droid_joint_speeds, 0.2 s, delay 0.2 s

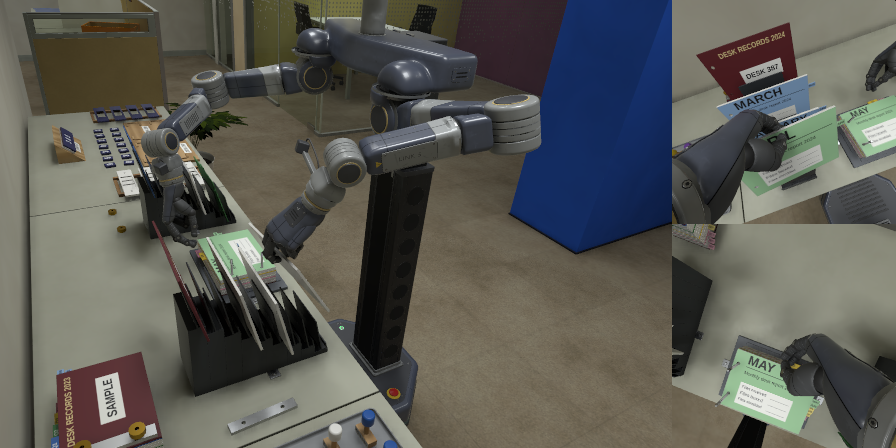R joints 21 78 -97 65 100 -72 57, 486 -18 141, -67 38 -64, 68 -2 -73, 7, tips 20 63 111, 21 86 126, 3 85 127, -10 38 59, -21 38 55. L joints 92 103 -100 112 109 -48 25, 390 304 258, -22 -38 -90, -97 -3 26, 0, tips 22 -67 108, 22 -78 127, 4 -75 127, -10 -38 58, -21 -37 55. Torso joints 632. Base. Camera 742 1070 795, -45 -74 -49, -87 48 6

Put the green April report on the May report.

[0.76, 0.33, 0.10, 0.91, -0.16, 0.09, 0.14, 0.85, 0.000, 0.000, 0.000, 0.000, 0.000, 0.000, 0.000, 0.000, 0.000, 0.000, 0.000, 0.000, 0.000, 0.000, 0.000, -0.75, -0.12, 0.16, -0.51, 0.11, -0.88, 0.49, 1.00, 0.000, 0.000, 0.000, 0.000, 0.000, 0.000, 0.000, 0.000, 0.000, 0.000, 0.000, 0.000, 0.000, 0.000, 0.000, -0.002, 0.000, 0.000, 0.00]
